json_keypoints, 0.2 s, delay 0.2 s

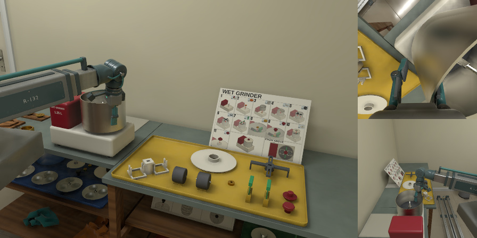R 298 488 172, -15 16 -97, -65 73 22, 40. Base. Camera 722 -640 654, -11 92 -37, 99 14 5
{"arm": {"points": [316.1, 468.1, 289.4, 317.2, 465.7, 165.7, 278.3, 509.7, 179.2]}, "base": [0.0, 0.0, 0.000]}

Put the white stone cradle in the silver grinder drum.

{"arm": {"points": [316.2, 468.0, 332.0, 317.2, 465.6, 208.3, 278.3, 509.6, 221.9]}}
